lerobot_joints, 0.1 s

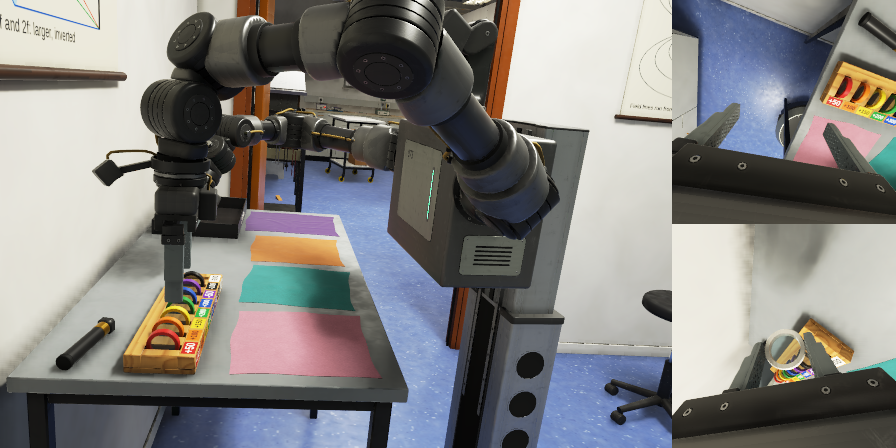R joints 93 51 -92 103 -48 3 18, 615 -220 124, 39 54 -75, -67 -38 -63, 51. L joints 129 32 -128 90 -75 33 141, 560 327 212, 0 0 -100, 0 -100 0, 110. Torso joints 688. Base. Camera 499 1008 464, -19 -95 -25, -98 18 9
{"right_j1.pos": 93.0, "right_j2.pos": 51.0, "right_j3.pos": -91.9, "right_j4.pos": 102.8, "right_j5.pos": -48.3, "right_j6.pos": 2.9, "right_j7.pos": 18.2, "right_grip.pos": 46, "left_j1.pos": 129.3, "left_j2.pos": 31.8, "left_j3.pos": -128.3, "left_j4.pos": 89.9, "left_j5.pos": -75.0, "left_j6.pos": 32.6, "left_j7.pos": 141.3, "left_grip.pos": 100, "t1.pos": 688.1, "forward.pos": 0.0, "left.pos": 0.0, "turn_left.pos": 0.0}

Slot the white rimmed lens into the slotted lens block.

{"right_j1.pos": 94.1, "right_j2.pos": 50.3, "right_j3.pos": -92.9, "right_j4.pos": 102.2, "right_j5.pos": -48.9, "right_j6.pos": 6.8, "right_j7.pos": 26.4, "right_grip.pos": 42, "left_j1.pos": 129.5, "left_j2.pos": 31.7, "left_j3.pos": -128.4, "left_j4.pos": 89.8, "left_j5.pos": -75.2, "left_j6.pos": 32.9, "left_j7.pos": 141.1, "left_grip.pos": 100, "t1.pos": 685.4, "forward.pos": 0.0, "left.pos": 0.0, "turn_left.pos": 0.0}
